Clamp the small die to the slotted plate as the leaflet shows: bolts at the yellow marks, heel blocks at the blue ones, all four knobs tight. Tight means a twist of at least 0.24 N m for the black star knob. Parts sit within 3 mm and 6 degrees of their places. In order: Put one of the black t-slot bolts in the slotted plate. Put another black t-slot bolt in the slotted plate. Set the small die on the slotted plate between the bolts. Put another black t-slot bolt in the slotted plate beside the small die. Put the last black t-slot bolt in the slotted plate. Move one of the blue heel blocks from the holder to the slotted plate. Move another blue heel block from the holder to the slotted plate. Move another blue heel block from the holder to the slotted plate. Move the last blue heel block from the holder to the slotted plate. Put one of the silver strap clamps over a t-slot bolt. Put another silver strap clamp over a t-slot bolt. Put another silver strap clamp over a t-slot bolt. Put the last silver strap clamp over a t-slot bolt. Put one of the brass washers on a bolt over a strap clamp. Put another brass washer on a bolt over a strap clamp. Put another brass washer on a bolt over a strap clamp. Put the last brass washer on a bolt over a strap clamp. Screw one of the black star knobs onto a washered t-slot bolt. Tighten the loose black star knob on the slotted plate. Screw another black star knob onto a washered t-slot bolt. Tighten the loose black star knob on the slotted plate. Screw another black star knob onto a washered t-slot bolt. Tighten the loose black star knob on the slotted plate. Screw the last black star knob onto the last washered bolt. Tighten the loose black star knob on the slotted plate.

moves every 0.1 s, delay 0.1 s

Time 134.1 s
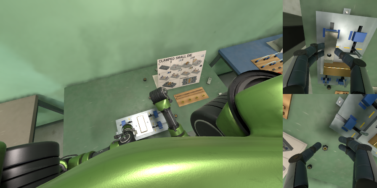C564 R532681323500600500442500419044t500469645i512531646m488530647e563651237 L480689264501600497470503595021t500519644i512481646m488481646e405646219

L501518500
L501516500
L500511500
L500506499
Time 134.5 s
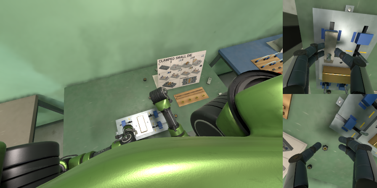C564 R532681323500600500442500419044t500469645i512531646m488530647e563651237 L480695265501600497470503595021t500519644i512481646m488481646e405646219

hold
hold
hold
R507492500500503500500 Lt500485494i500514495m500514495
R517485501500506500500 Lt500501500i500501500m500501500
